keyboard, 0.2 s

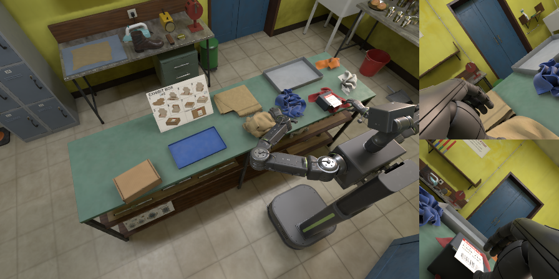R 937 1232 1032, -28 79 55, -35 -61 71, 30, tips 13 19 104, 17 61 105, 4 62 105, -10 63 102, -23 65 92. L 414 1179 916, 6 91 40, 26 37 -89, 44, tips 13 -11 104, 18 -67 105, 4 -68 105, -10 -69 102, -23 -70 92. Base. Camera 2177, -1 85 53, 100 1 0

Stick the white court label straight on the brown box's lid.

R> d1 z3 thumb 1 0 1 L> x1
